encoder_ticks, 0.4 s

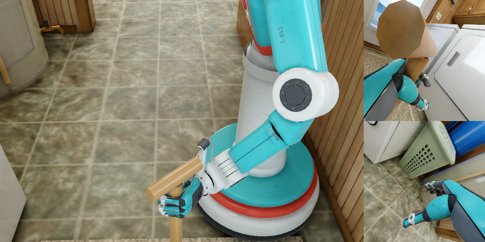R joints 47 27 1 88 27 -82 -2, 474 -259 581, 0 0 -100, 100 0 0, 63, tips 10 -8 81, 14 69 82, 3 70 83, -8 70 80, -19 69 68. L joints -5 45 -28 72 93 70 60, 296 375 492, 100 -1 3, 0 -99 -10, 8, tips -14 -2 76, 14 -16 63, 4 -23 51, -6 -20 49, -14 -20 49. Torso joints 52. Camera 254 739 986, -2 -75 -67, -100 3 0
2586,2355,2061,3049,2357,1116,2026,63,10,-8,81,14,69,82,3,70,83,-8,70,80,-19,69,68,1993,2562,1734,2870,3108,2846,2725,8,-14,-2,76,14,-16,63,4,-23,51,-6,-20,49,-14,-20,49,52

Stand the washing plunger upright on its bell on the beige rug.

2586,2356,2061,3051,2358,1115,2026,63,10,-8,81,14,69,82,3,70,83,-8,70,80,-19,69,68,1922,2570,1743,2894,3097,2891,2753,63,8,8,81,13,-67,83,2,-67,83,-8,-68,80,-18,-70,67,52
